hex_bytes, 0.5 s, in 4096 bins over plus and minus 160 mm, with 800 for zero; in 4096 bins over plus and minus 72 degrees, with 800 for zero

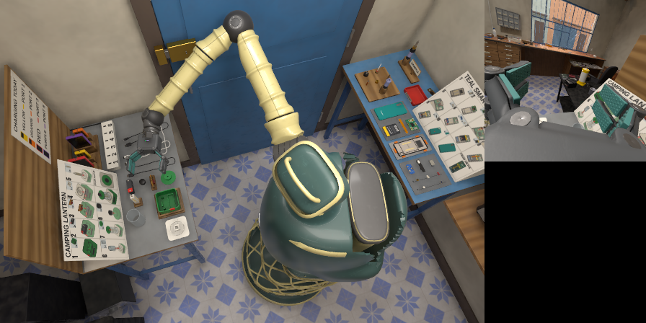R -377 1161 481, -2 7 -100, -100 7 2, 112. Base. Camera 2322, -1 91 41, 100 1 0

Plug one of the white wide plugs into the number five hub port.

7F58736A776783B82E002806800800
